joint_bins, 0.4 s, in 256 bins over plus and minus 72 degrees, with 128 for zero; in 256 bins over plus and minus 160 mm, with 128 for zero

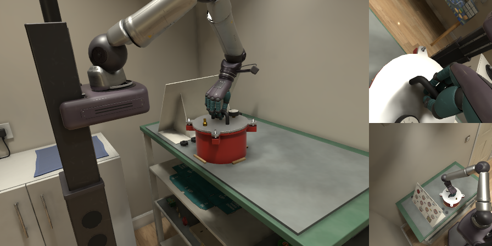R joints 43 63 51 97 -46 82 -168, 427 -74 164, 6 11 -99, -96 -25 -8, 0, tips 16 39 122, 22 55 124, 4 50 123, -12 53 121, -27 52 108. Torso joints 878. Base. Camera -138 -818 471, 45 83 -33, 86 -50 -8

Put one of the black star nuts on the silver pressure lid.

128 125 129 128 131 130 131 103 127 115 130 127 141 129 128 144 129 127 143 128 127 146 129 128 128 128 128
